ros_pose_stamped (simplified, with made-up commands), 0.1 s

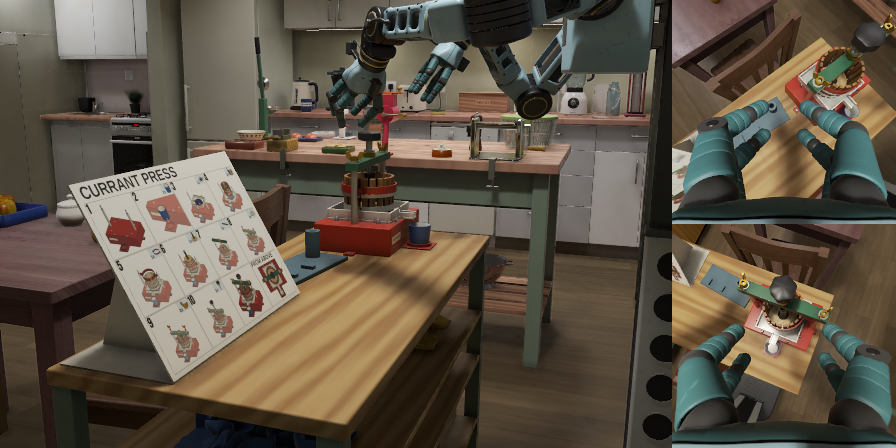R 449 -115 362, 52 21 -83, 37 -93 0, 80, tips 19 -48 131, 19 48 131, -19 48 131, -19 -48 131. L 531 161 323, 48 -39 -79, -64 -77 -1, 31, tips 18 24 131, 19 -23 131, -19 -23 131, -19 23 131. Base. Camera 22 1575 424, 35 -91 -21, -93 -36 0
right_pose: {position: {x: 0.4487, y: -0.1152, z: 0.3617}, orientation: {x: -0.938, y: -0.182, z: -0.289, w: 0.056}}
right_gripper: {position: 0.0801}
right_thumb: {thumb_x: 0.0189, thumb_y: -0.0485, thumb_z: 0.1308}
right_index: {index_x: 0.0186, index_y: 0.0478, index_z: 0.1312}
right_middle: {middle_x: -0.0186, middle_y: 0.0481, middle_z: 0.1312}
right_ring: {ring_x: -0.0186, ring_y: -0.0478, ring_z: 0.1312}
left_pose: {position: {x: 0.5314, y: 0.1610, z: 0.3230}, orientation: {x: 0.889, y: -0.320, z: 0.310, w: 0.106}}
left_gripper: {position: 0.0306}
left_thumb: {thumb_x: 0.0183, thumb_y: 0.0236, thumb_z: 0.1309}
left_index: {index_x: 0.0186, index_y: -0.0232, index_z: 0.1307}
left_middle: {middle_x: -0.0186, middle_y: -0.0233, middle_z: 0.1307}
left_ring: {ring_x: -0.0186, ring_y: 0.0234, ring_z: 0.1308}
base: {forward: 0.0000, left: 0.0000, turn_left: 0.000}

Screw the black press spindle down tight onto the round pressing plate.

finished: true
